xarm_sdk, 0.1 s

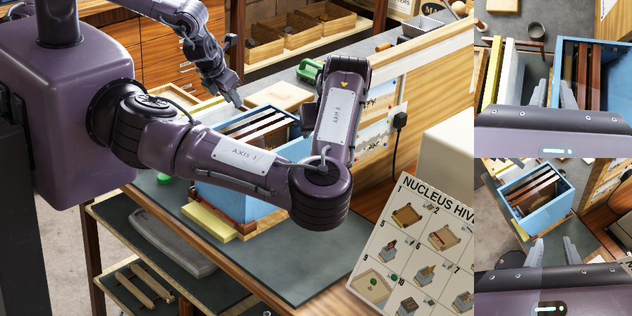R 531 -187 370, 32 56 -76, 87 -50 0, 35. L 608 177 272, 52 1 -85, 2 -100 0, 24. Base. Camera -483 -1093 1148, 56 64 -53, 76 -65 2
right.set_servo_cartesian([531.1, -187.2, 370.2, -179.9, -40.3, 60.2])
right.set_gripper_position(270)
left.set_servo_cartesian([607.9, 176.6, 272.1, 180.0, -31.4, 1.2])
left.set_gripper_position(188)
base.move(0.0, 0.0, 0.0)

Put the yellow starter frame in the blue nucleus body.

right.set_servo_cartesian([531.2, -187.6, 369.9, -179.9, -40.3, 60.2])
left.set_servo_cartesian([610.6, 225.6, 260.3, 180.1, -31.4, 1.1])
base.move(0.0, -0.1, 0.0)
